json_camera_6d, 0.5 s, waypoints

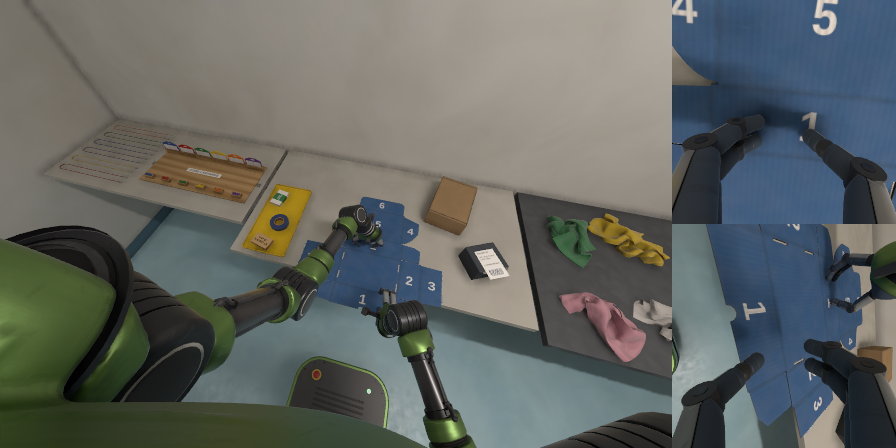R 155 265 821, 1 -14 99, 27 -95 -13, 43, tips 0 -30 146, 12 30 146, -12 30 147. L 129 84 1015, 2 42 91, 97 23 -12, 42, tips 0 29 145, 12 -29 147, -12 -31 146. Base. Head 15 55. Camera 1699, 0 -58 -82
{"right": {"position": [0.155, 0.265, 0.821], "rotation": [-0.963, -0.268, -0.026, 0.270, -0.954, -0.133], "gripper": 0.043, "thumb": [0.000, -0.030, 0.146], "index": [0.012, 0.030, 0.146], "middle": [-0.012, 0.030, 0.147]}, "left": {"position": [0.129, 0.084, 1.015], "rotation": [0.261, -0.878, 0.402, 0.965, 0.230, -0.123], "gripper": 0.042, "thumb": [0.000, 0.029, 0.145], "index": [0.012, -0.029, 0.147], "middle": [-0.012, -0.031, 0.146]}, "base": [0.000, 0.000, 0.000], "head": [0.261, 0.959]}

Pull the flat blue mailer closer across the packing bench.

{"right": {"position": [0.108, 0.314, 0.856], "rotation": [-0.984, 0.146, -0.099, -0.116, -0.958, -0.262], "gripper": 0.043, "thumb": [0.000, -0.030, 0.146], "index": [0.012, 0.030, 0.146], "middle": [-0.012, 0.029, 0.147]}, "left": {"position": [0.127, 0.090, 1.023], "rotation": [0.261, -0.877, 0.404, 0.965, 0.232, -0.121], "gripper": 0.044, "thumb": [0.000, 0.031, 0.146], "index": [0.012, -0.029, 0.147], "middle": [-0.012, -0.027, 0.147]}, "base": [0.000, 0.000, 0.000], "head": [0.264, 0.960]}
